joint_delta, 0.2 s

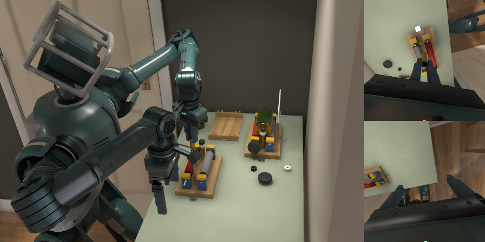R joints 133 51 -108 117 -60 93 -117, 363 -200 270, 0 -1 -100, 0 -100 1, 110. L joints 114 44 -97 124 110 -89 -41, 342 139 199, -1 1 -100, -87 50 1, 15. Torso joints 381. Base. Camera 635 -919 957, -25 81 -53, 97 23 -9

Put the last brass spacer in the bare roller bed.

R500499500500501500501500 L484455501475488515519485 B500500500
